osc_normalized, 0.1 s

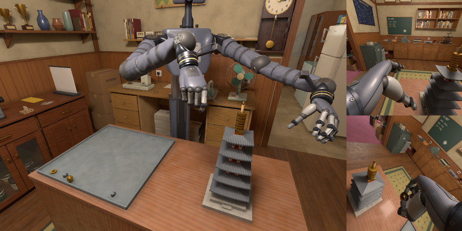R 692 -184 364, 2 6 -100, 99 -13 1, 11, tips 17 28 106, 18 64 108, 7 45 63, -10 43 55, -22 42 51. L 787 145 293, 3 -70 -71, -93 24 -28, 96, tips 15 12 123, 21 -106 124, 4 -106 125, -13 -107 122, -28 -104 102. Base. Camera 1151 -387 580, -88 23 -42, 26 97 -1

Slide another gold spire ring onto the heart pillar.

[0.055, 0.154, 0.062, 0.000, 0.000, 0.000, 1.00, 0.000, 0.000, 0.000, 0.000, 0.000, 0.000, 0.000, 0.000, 0.000, 0.000, 0.000, 0.000, 0.000, 0.000, 0.000, 0.000, 0.000, 0.000, 0.000, 0.000, 0.000, -1.00, 0.000, 0.000, 0.000, 0.000, 0.000, 0.000, 0.000, 0.000, 0.000, 0.000, 0.000, 0.000, 0.000, 0.000, 0.000, 0.000, 0.000, 0.000]
